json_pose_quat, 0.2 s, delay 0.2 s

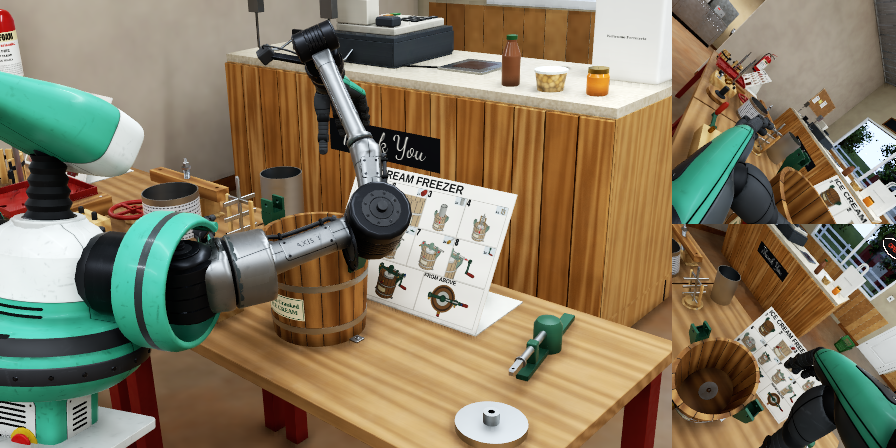R 549 -268 437, 1 0 -100, 100 0 1, 96, tips 15 -12 123, 21 106 124, 4 106 125, -13 107 122, -28 104 102. L 487 -101 264, 93 -37 0, -37 -93 -7, 96, tips 15 36 106, 21 -130 107, 4 -130 108, -13 -131 104, -30 -123 86. Base. Camera -833 -805 846, 87 34 -36, 35 -94 -4
{"right": {"position": [0.549, -0.268, 0.437], "rotation": [0.004, 0.707, 0.708, 0.002], "gripper": 0.096, "thumb": [0.015, -0.012, 0.123], "index": [0.021, 0.106, 0.124], "middle": [0.004, 0.106, 0.125], "ring": [-0.013, 0.107, 0.122], "little": [-0.028, 0.104, 0.102]}, "left": {"position": [0.487, -0.101, 0.264], "rotation": [0.111, 0.689, -0.157, 0.699], "gripper": 0.096, "thumb": [0.015, 0.036, 0.106], "index": [0.021, -0.130, 0.107], "middle": [0.004, -0.130, 0.108], "ring": [-0.013, -0.131, 0.104], "little": [-0.030, -0.123, 0.086]}, "base": [0.000, 0.000, 0.000]}

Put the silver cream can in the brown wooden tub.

{"right": {"position": [0.551, -0.268, 0.472], "rotation": [0.003, 0.707, 0.707, 0.002]}, "left": {"position": [0.489, -0.101, 0.299], "rotation": [0.111, 0.690, -0.157, 0.698], "thumb": [0.015, 0.036, 0.107], "middle": [0.004, -0.131, 0.108], "little": [-0.030, -0.125, 0.083]}}
